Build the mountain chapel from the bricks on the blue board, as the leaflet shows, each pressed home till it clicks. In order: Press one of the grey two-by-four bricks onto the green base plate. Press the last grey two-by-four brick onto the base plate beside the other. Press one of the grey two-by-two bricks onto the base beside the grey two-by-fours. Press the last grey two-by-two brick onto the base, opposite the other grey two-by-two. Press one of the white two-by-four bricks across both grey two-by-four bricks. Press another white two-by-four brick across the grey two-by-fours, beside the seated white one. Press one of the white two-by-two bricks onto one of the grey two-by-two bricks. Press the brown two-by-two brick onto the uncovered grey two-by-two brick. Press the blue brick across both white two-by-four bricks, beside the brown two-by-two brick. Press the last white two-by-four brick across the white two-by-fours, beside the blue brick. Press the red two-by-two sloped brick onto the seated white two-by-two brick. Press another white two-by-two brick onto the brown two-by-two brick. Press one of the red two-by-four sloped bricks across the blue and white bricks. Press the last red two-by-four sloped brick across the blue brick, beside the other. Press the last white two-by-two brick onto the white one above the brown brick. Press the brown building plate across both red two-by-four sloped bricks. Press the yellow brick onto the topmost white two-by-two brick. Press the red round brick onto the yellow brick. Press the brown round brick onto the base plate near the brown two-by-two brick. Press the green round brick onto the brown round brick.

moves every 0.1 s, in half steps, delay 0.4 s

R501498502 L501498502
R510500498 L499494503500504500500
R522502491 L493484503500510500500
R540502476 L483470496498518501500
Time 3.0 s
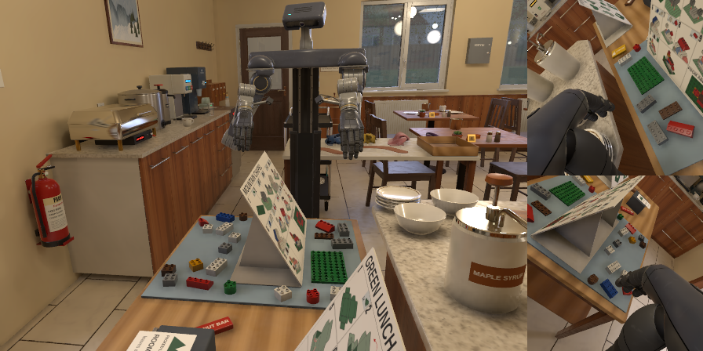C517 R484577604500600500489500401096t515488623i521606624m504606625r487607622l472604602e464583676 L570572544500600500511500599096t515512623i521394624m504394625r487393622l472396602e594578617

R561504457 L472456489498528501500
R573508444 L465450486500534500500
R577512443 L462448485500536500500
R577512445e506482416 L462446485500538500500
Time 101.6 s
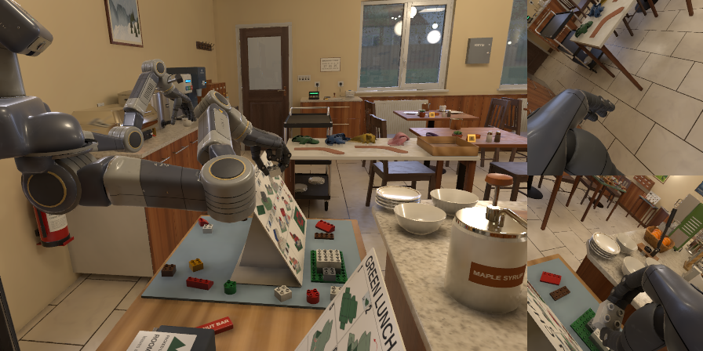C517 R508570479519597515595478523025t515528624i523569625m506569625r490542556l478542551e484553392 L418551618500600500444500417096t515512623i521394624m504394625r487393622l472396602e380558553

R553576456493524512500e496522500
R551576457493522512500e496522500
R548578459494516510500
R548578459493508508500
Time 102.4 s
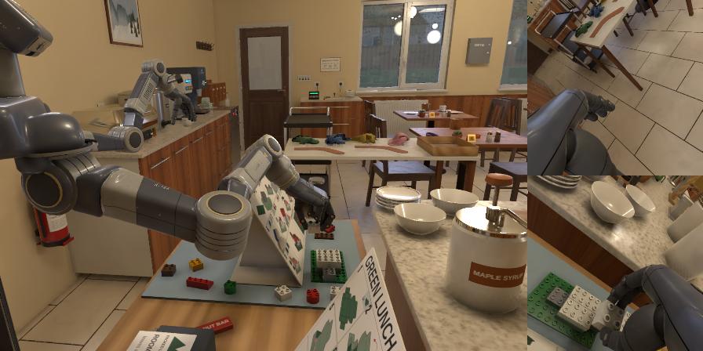C517 R532603459504600504599497488025t515528624i523569625m506569625r490542556l478542551e480566385 L418551617500600500444500417096t515512623i521394624m504394625r487393622l472396602e380558553

R502514494
R499506497
Rt504530489r500501500
hold
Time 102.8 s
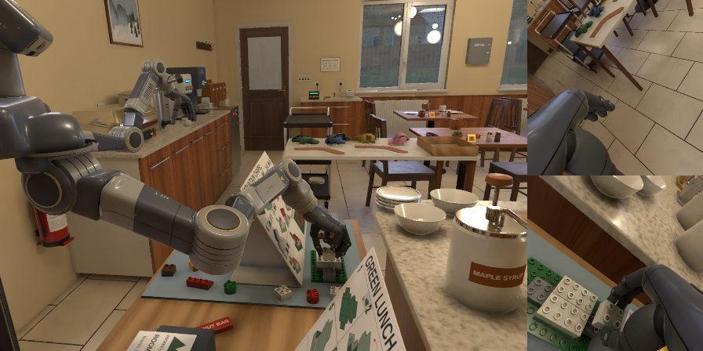C517 R540618453500600500599500488025t515528624i523569625m506569625r490542556l478542551e479572384 L418551617500600500444500417096t515512623i521394624m504394625r487393622l472396602e380558553

hold
hold
hold
hold
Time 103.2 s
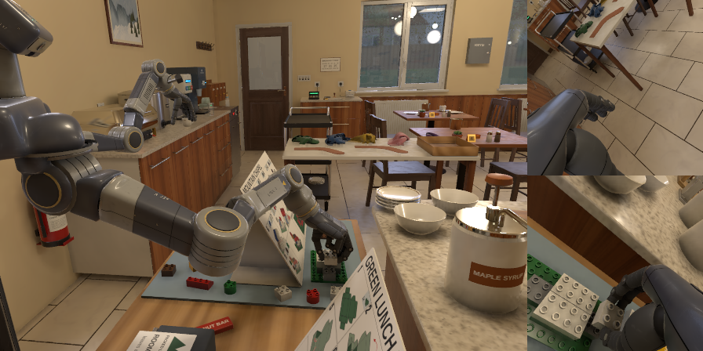C517 R541620452500600500599500488025t515528624i523568625m506569625r490542556l478542551e479572384 L418551617500600500444500417096t515512623i521394624m504394625r487393622l472396602e380558553

R497498501
hold
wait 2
R497504497
R497510497
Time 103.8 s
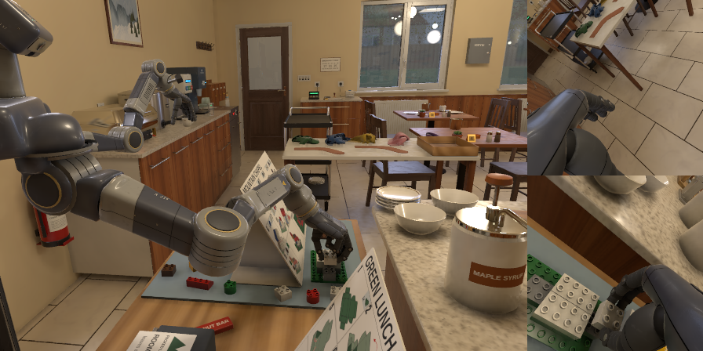C517 R541620453500600500599500488026t515528624i523568625m506568625r490543556l478542551e479572384 L418551617500600500444500417096t515512623i521394624m504394625r487393622l472396602e380558553

R498516499
R498518499
R498518499
R498514499
R497510501
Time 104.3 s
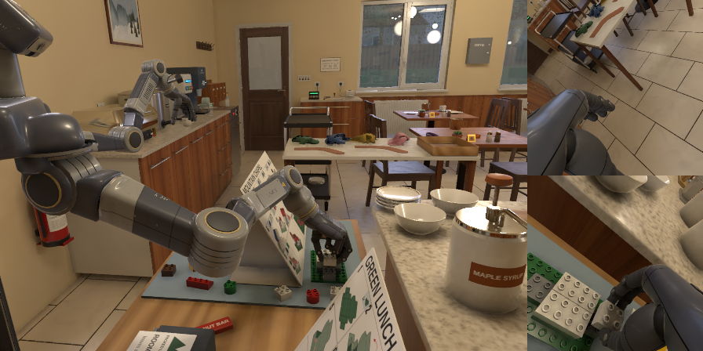C517 R541622452500600500599500488026t515528624i523568625m506568625r490543556l478542551e478573384 L418551617500600500444500417096t515512623i521394624m504394625r487393622l472396602e380558553

R498508499
hold
R499504497
R498510499
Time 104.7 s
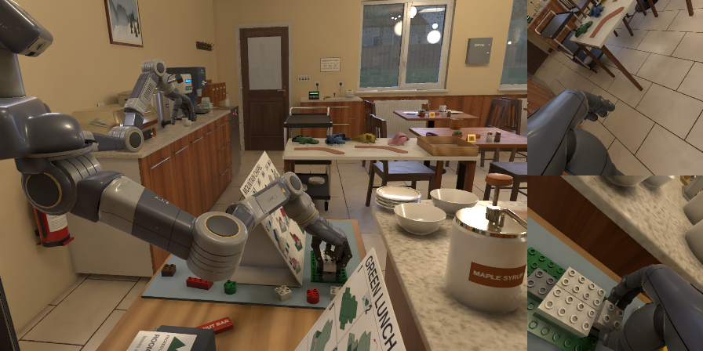C517 R541625453500600500599500488026t515528624i523568625m506568625r490543556l478542551e478575385 L418551617500600500444500417096t515512623i521394624m504394625r487393622l472396602e380558553

R498516499
R499522497
R499524497
R499522497
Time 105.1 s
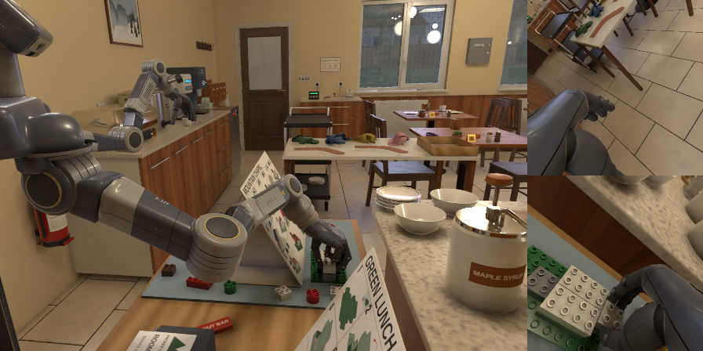C517 R541627453500600500599500488026t515528624i523568625m506568625r490543556l478542551e477576385 L418551617500600500444500417096t515512623i521394624m504394625r487393622l472396602e380558553

hold
hold
hold
R498514499
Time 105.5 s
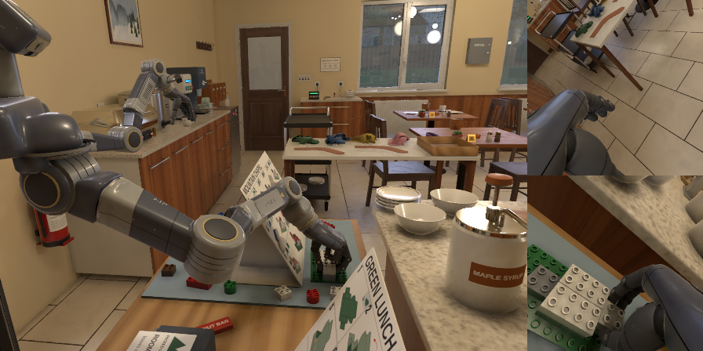C517 R541628453501600501599499488025t515527624i523568625m506568625r490543556l478542551e477577385 L417551617500600500444500417096t515512623i521394624m504394625r487393622l472396602e380558553

R498506499t502524492i499489497m499489496
R499502497t501508498i500496499m500496499e504492501
Rt500499500i500501500m500501500
R496500499t500498500i500502500m500502500
R496498499t500498500i500504500m500504500
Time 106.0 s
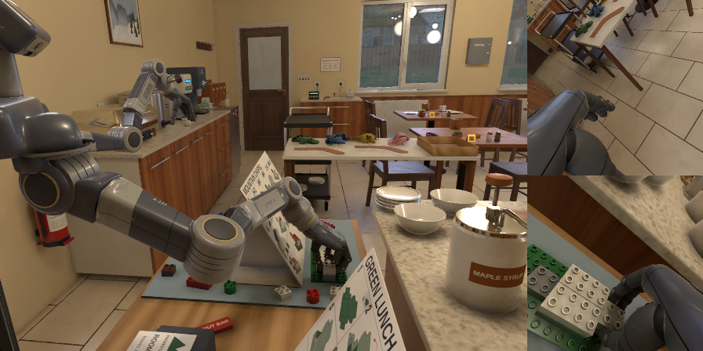C517 R541628453500600500599500487025t515527624i523568625m506568624r490543556l478542551e477577385 L418551617500600500444500417096t515512623i521394624m504394625r487393622l472396602e380558552

R496482499t500497500i500504500m500504500
R497460497500498500500t500494500i500505500m500505500r500499502l500499501
R495440496500486500500t500492500i500506500m500506500r500498506l501498505
R490426494500472500500t500494500i500504500m500504500r500499505l500498504
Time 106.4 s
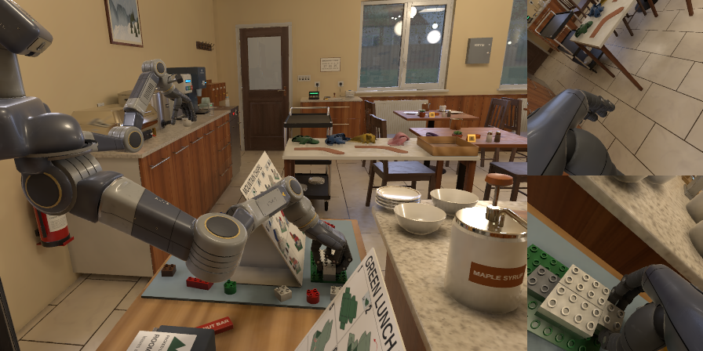C517 R541628453500600500599500488030t515524624i523570625m506570625r490543556l478542551e477575385 L418551617500600500444500417096t515512623i521394624m504394625r487393622l472396602e380558553

R483422489500466500500r500499503l501498504e500466461
R473424485500464500500m500500501r500500502l500499504e497464458
R468428483498462499500e491470456
R464430482500460500500r500500502l500500503e489476457
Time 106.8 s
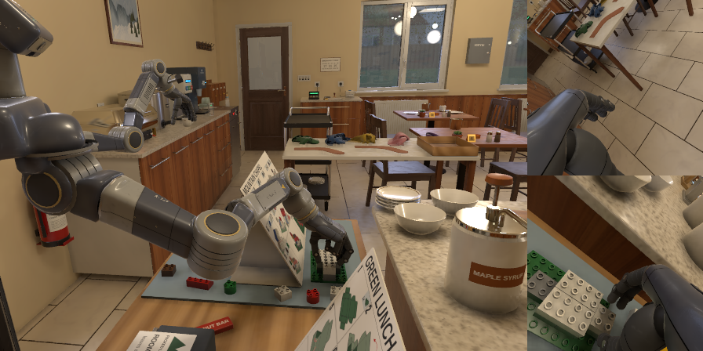C517 R540620453500600500600500492041t515519624i523575625m506575625r490542558l478541552e478573383 L418551617500600500444500417096t515512623i521394624m504394625r487393622l472396602e380558553

R460432480500462500500r500500502e486480458
R457434479499462502500e485478460
R452436479499462502500t500501500r500500502
R449440478499462502500
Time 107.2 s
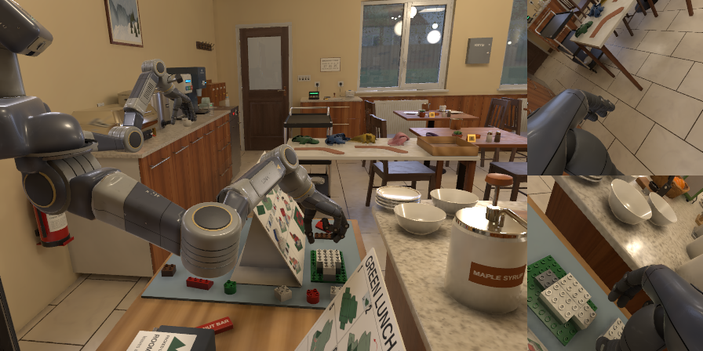C517 R535603450500600499598500520046t515516624i523577625m506577625r490541562l478539558e477566373 L418551617500600500444500417096t515512623i521394624m504394625r487393622l472396602e380558553

R447442477499462502500r500499501
R446444479500462500500r500499501
R443448482499462502500e486484475
R438450482499462502500
